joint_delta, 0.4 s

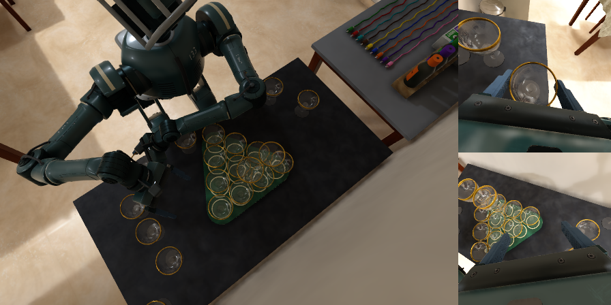R joints 105 67 -75 112 -81 77 13, 479 -242 300, 51 36 -78, 57 -82 0, 104. L joints 93 -13 -98 96 -97 36 14, 244 -294 116, -14 -70 -70, -98 18 1, 87. Torso joints 257. Base. Camera 665 -207 1044, -26 21 -94, 61 79 1

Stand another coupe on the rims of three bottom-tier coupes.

R496613531491528531430500 L566546559550513548576496 B500500500
